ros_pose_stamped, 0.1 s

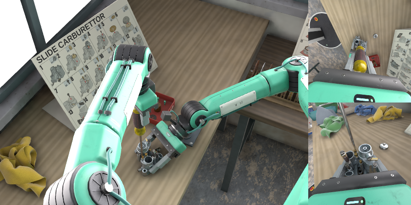R 560 -60 20, 28 84 -47, 95 -32 0, 75. L 561 -46 253, -2 -6 -100, 96 -29 0, 31. Base. Camera 139 433 1053, 40 -51 -76, -79 -61 -1
right_pose: {position: {x: 0.5604, y: -0.0599, z: 0.0201}, orientation: {x: -0.696, y: -0.499, z: -0.419, w: 0.302}}
right_gripper: {position: 0.0750}
left_pose: {position: {x: 0.5611, y: -0.0465, z: 0.2526}, orientation: {x: 0.801, y: 0.597, z: -0.027, w: 0.019}}
left_gripper: {position: 0.0307}
base: {forward: 0.0000, left: 0.0000, turn_left: 0.000}

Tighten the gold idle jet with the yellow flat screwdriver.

right_pose: {position: {x: 0.5603, y: -0.0599, z: 0.0201}, orientation: {x: -0.697, y: -0.498, z: -0.418, w: 0.302}}
right_gripper: {position: 0.0652}
left_pose: {position: {x: 0.5591, y: -0.0461, z: 0.2520}, orientation: {x: 0.802, y: 0.597, z: -0.027, w: 0.019}}
left_gripper: {position: 0.0000}
base: {forward: -0.0001, left: 0.0002, turn_left: 0.000}
